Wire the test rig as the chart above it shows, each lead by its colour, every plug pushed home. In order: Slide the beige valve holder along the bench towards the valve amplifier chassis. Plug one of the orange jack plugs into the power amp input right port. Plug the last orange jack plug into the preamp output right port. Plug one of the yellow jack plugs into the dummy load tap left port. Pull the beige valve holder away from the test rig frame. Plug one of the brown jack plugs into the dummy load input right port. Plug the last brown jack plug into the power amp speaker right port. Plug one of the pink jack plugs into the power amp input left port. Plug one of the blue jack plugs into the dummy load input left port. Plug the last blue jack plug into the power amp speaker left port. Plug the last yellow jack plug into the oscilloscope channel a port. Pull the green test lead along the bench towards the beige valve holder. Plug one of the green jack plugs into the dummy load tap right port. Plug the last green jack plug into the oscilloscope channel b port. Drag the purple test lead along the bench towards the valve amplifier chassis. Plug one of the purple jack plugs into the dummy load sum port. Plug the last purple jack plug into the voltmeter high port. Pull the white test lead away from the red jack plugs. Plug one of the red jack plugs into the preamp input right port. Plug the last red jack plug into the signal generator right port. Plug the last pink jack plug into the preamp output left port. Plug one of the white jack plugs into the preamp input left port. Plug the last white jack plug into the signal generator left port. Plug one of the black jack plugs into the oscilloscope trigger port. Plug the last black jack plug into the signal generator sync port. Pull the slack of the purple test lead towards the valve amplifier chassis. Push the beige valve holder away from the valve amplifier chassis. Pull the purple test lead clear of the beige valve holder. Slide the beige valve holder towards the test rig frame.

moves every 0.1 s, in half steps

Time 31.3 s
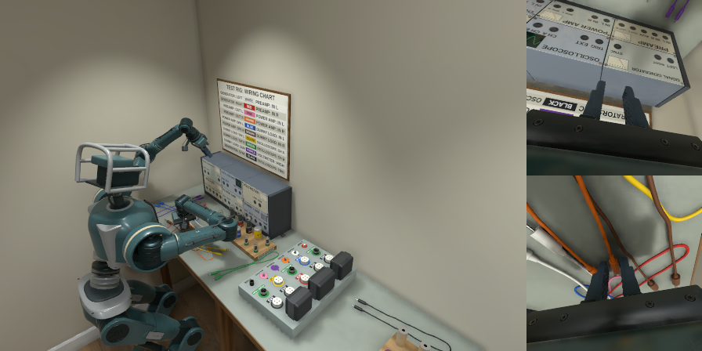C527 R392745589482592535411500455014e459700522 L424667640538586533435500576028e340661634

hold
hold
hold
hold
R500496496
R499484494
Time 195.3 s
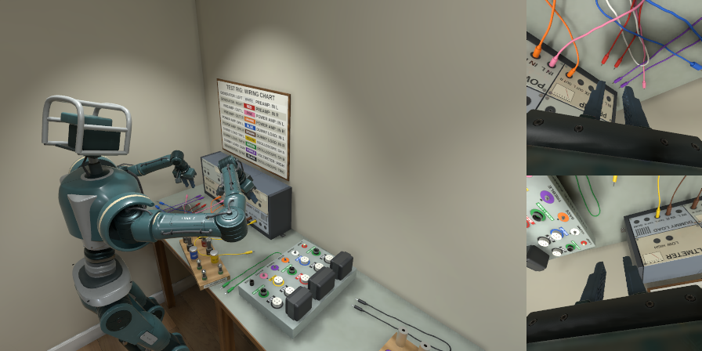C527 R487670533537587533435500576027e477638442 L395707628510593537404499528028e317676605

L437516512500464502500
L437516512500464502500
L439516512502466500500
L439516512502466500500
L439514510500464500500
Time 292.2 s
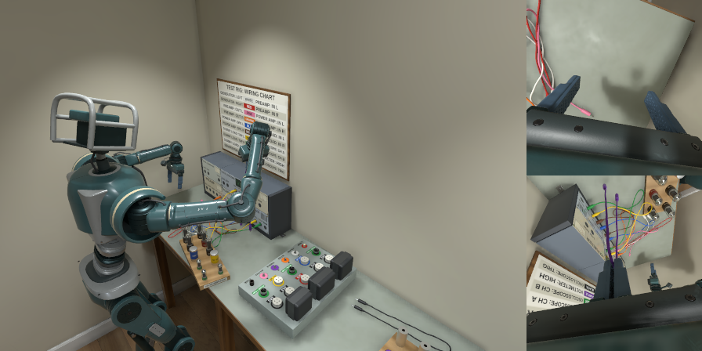C527 R484642548475588540415500448003e482639467 L370711640485598486430500572098e312664614

R540532498496480498500
R532524499498486498500
R520514498500492498500
R510506499500496498500
hold
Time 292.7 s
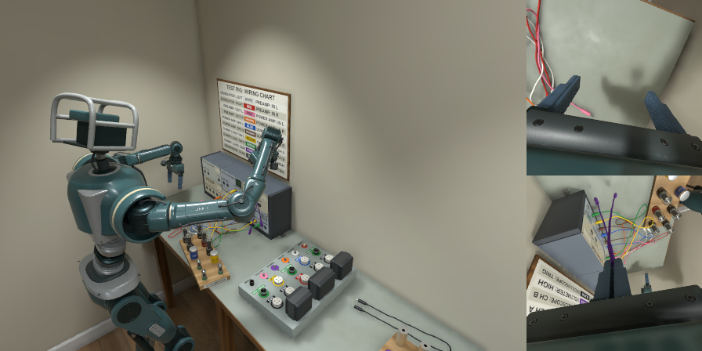C527 R491648547472589536422500438003e482640469 L370711640485598486430500572098e312664614

hold
hold
hold
hold
hold
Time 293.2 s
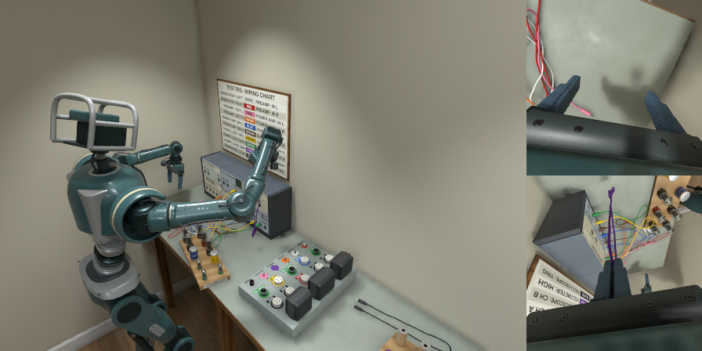C527 R491648548472589536422500438003e482640469 L370711640485598486430500572098e312664614

hold
hold
hold
hold
hold
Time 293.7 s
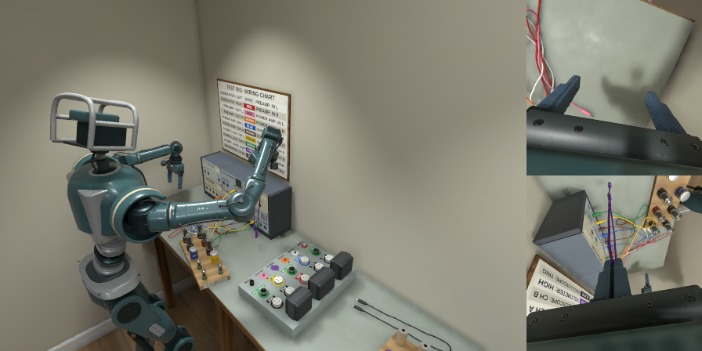C527 R491648548472589536422500438003e482640469 L370711640485598486430500572098e312664614

hold
hold
hold
hold
hold
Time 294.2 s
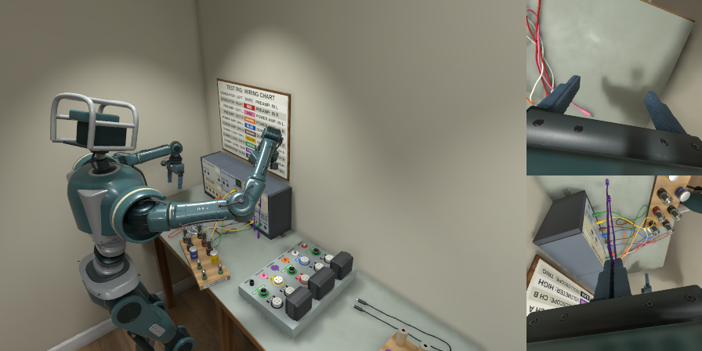C527 R491648548472589536422500438003e482640469 L370711640485598486430500572098e312664614

hold
hold
hold
hold
hold
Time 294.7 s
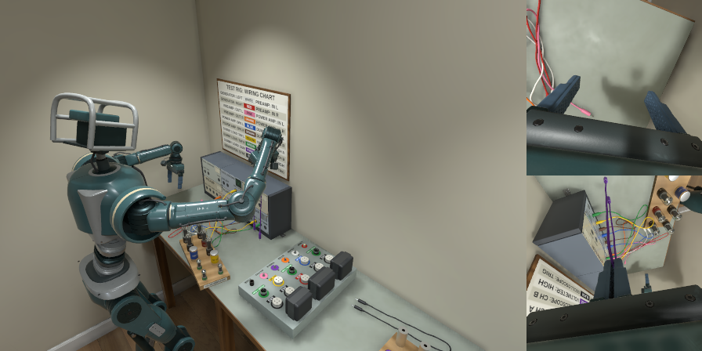C527 R491648548472589536422500438003e482640469 L370711640485598486430500572098e312664614

hold
hold
hold
hold
hold
